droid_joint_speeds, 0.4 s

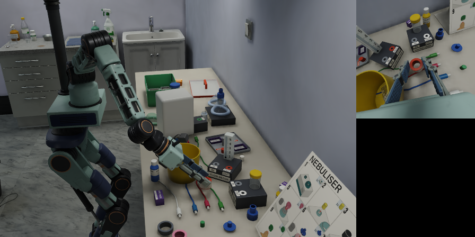R joints 66 55 6 82 66 39 65, 506 -510 79, 72 0 -69, 0 -100 0, 41. Torso joints 346. Base. Camera 362 -1514 793, 6 90 -43, 100 -7 -2

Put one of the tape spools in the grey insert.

[-0.08, -0.20, -0.11, -0.13, -0.29, 0.39, 0.26, 0.75, 0.000, 0.000, 0.000, 0.000]
